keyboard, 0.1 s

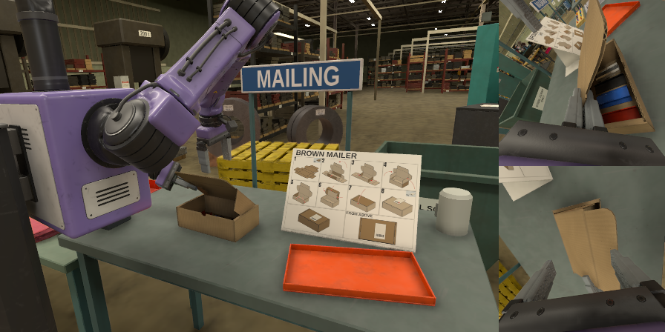R -111 244 944, 3 99 17, -56 15 -81, 94. L -204 344 1026, 91 37 -18, -41 76 -51, 7. Base. Camera 476, -1 27 96, 100 4 0

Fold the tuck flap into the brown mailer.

R> a2 w2 L> x7
